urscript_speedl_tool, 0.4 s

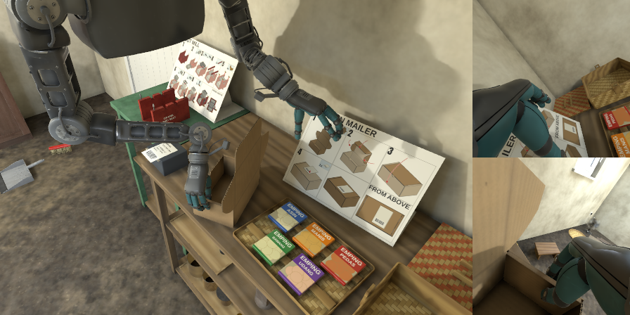R -90 756 675, 18 98 -6, -29 -1 -96, 10, tips 15 29 125, 21 53 126, 4 55 125, -12 53 122. L 228 531 730, 31 93 -20, -77 37 52, 96, tips 15 12 123, 21 -106 124, 4 -106 125, -13 -107 122. Base. Camera 832, 0 64 77, 100 0 0

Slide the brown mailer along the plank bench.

speedl(in_tool([0.000, 0.000, 0.000, 0.00, 0.00, 0.00]), a=5) # right
rq_move(255) # right
set_thumb([0.005, 0.062, -0.020]) # right
set_index([-0.002, -0.033, -0.012]) # right
set_middle([0.000, -0.010, -0.007]) # right
set_ring([0.000, -0.008, 0.000]) # right
speedl(in_tool([0.000, 0.000, 0.000, 0.00, 0.00, 0.00]), a=5) # left
rq_move(0) # left
set_thumb([0.000, 0.000, 0.000]) # left
set_index([0.000, 0.000, 0.000]) # left
set_middle([0.000, 0.000, 0.000]) # left
set_ring([0.000, 0.000, 0.000]) # left
set_base([0.000, 0.000, 0.000])
